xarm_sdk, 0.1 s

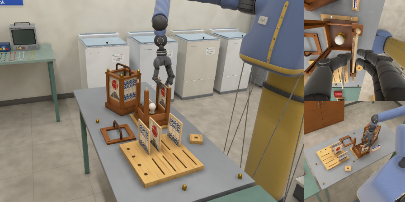R 588 -319 1042, -4 18 -98, -100 7 6, 13, tips 0 -19 177, 15 16 178, -15 16 178. Base. Camera 1362 958 1620, -43 -80 -42, -89 46 4
arm.set_servo_cartesian([587.9, -318.5, 1042.3, 176.8, 10.1, -94.4])
arm.set_gripper_position(71)
arm.move_thumb(0.0, -18.9, 177.1)
arm.move_index(15.2, 16.2, 177.9)
arm.move_middle(-15.2, 16.4, 178.2)
base.move(0.0, 0.0, 0.0)

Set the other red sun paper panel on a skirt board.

arm.set_servo_cartesian([588.7, -318.7, 1063.0, 176.8, 10.1, -94.4])
arm.set_gripper_position(134)
arm.move_thumb(0.0, -23.6, 176.2)
arm.move_index(15.2, 22.1, 177.8)
arm.move_middle(-15.2, 22.2, 177.8)
